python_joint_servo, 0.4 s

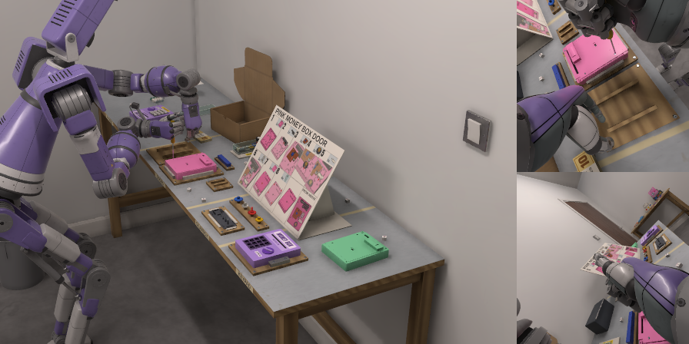R joints 45 2 -57 106 97 96 -25, 504 -45 166, 100 -1 3, -1 -100 8, 0, tips 66 95 80, 23 44 59, 5 42 50, -12 41 47. L joints 95 19 -62 81 63 -101 -32, 531 82 68, -5 57 -82, -8 82 57, 18, tips 15 -24 124, 15 -70 125, 7 -43 74, -10 -40 66. Torso joints 375. Base. Camera -325 -2287 1122, 40 81 -44, 90 -44 0
right.servo_j([0.784, 0.040, -0.988, 1.847, 1.695, 1.680, -0.432])
right.gripper.move(0.000)
right.move_thumb(0.066, 0.095, 0.080)
right.move_index(0.023, 0.044, 0.059)
right.move_middle(0.005, 0.042, 0.050)
right.move_ring(-0.012, 0.041, 0.047)
left.servo_j([1.653, 0.324, -1.091, 1.407, 1.103, -1.764, -0.551])
left.gripper.move(0.018)
left.move_thumb(0.015, -0.024, 0.124)
left.move_index(0.015, -0.070, 0.125)
left.move_middle(0.007, -0.043, 0.074)
left.move_ring(-0.010, -0.040, 0.066)
torso.move(0.375)
base.move(0.000, 0.000, 0.000)

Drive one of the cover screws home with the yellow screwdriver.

right.servo_j([0.787, 0.483, -1.083, 2.201, 2.072, 1.171, -0.321])
right.move_thumb(0.065, 0.095, 0.080)
right.move_index(0.023, 0.048, 0.056)
right.move_middle(0.005, 0.047, 0.052)
right.move_ring(-0.013, 0.044, 0.047)
left.move_index(0.015, -0.069, 0.125)
left.move_middle(0.007, -0.043, 0.075)
